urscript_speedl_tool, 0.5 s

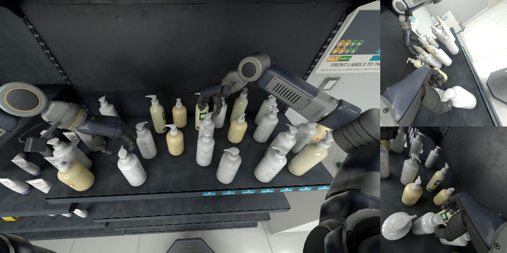R 77 375 447, 0 100 0, -80 0 61, 49, tips 15 15 124, 22 79 126, 4 78 125, -12 79 122, -28 81 109. L -224 377 261, 0 100 0, -95 0 -31, 48, tips 15 -15 124, 21 -78 125, 4 -79 125, -12 -79 122, -27 -80 109. Base. Camera 597, 0 72 69, 100 0 0

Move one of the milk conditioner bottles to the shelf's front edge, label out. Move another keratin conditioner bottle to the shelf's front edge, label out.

speedl(in_tool([-0.001, 0.001, 0.015, 0.00, 0.00, 0.00]), a=5) # right
rq_move(125) # right
set_thumb([0.000, 0.000, 0.000]) # right
set_index([0.000, 0.000, 0.000]) # right
set_middle([0.000, 0.000, 0.000]) # right
set_ring([0.000, 0.000, 0.000]) # right
set_little([0.000, 0.000, 0.000]) # right
speedl(in_tool([0.000, 0.002, 0.015, -0.01, 0.01, 0.01]), a=5) # left
rq_move(127) # left
set_thumb([0.000, 0.000, 0.000]) # left
set_index([0.000, 0.000, 0.000]) # left
set_middle([0.000, 0.000, 0.000]) # left
set_ring([0.000, 0.000, 0.000]) # left
set_little([0.000, 0.000, 0.000]) # left
set_base([0.000, 0.000, 0.000])
